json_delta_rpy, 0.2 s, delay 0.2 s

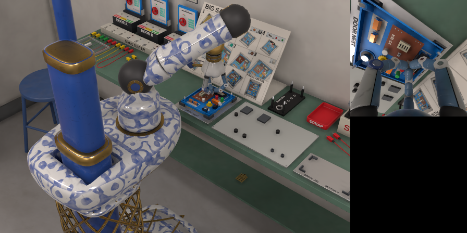R 460 14 34, 0 0 -100, 100 1 0, 6, tips 0 -10 132, 10 5 133, -10 6 133. Base. Camera -719 -900 1061, 57 54 -61, 68 -73 -2

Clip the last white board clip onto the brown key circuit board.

{"arm": {"position": {"x": 0.1, "y": 0.3, "z": -1.8}, "grip": 0.00}}
